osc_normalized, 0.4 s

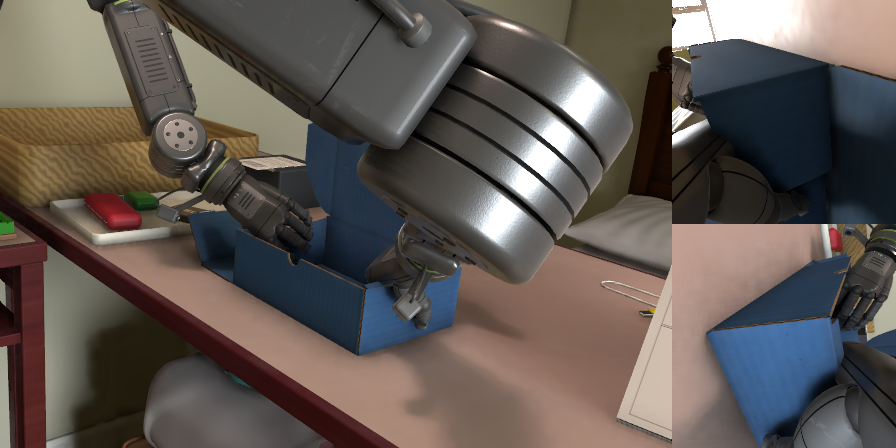R 526 -112 822, 55 6 -84, -11 99 0, 12, tips 10 26 103, 18 51 104, 4 52 103, -10 51 101, -22 53 92. L 526 107 834, 81 2 -59, 5 99 11, 0, tips 16 -34 105, 24 -45 105, 4 -43 104, -10 -41 102, -23 -41 92. Base. Camera -1 -614 1124, 61 74 -27, 79 -61 10

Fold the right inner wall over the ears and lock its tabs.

[0.006, 0.001, -0.020, 0.000, 0.000, 0.000, 0.76, 0.005, 0.013, -0.002, 0.000, 0.000, 0.000, 0.000, 0.000, 0.000, 0.000, 0.000, 0.000, 0.000, 0.000, 0.000, 0.005, -0.003, -0.003, 0.000, 0.000, 0.000, 1.00, 0.000, 0.000, 0.000, 0.000, 0.000, 0.000, 0.000, 0.000, 0.000, 0.000, 0.000, 0.000, 0.000, 0.000, 0.000, 0.000, 0.000, 0.000]
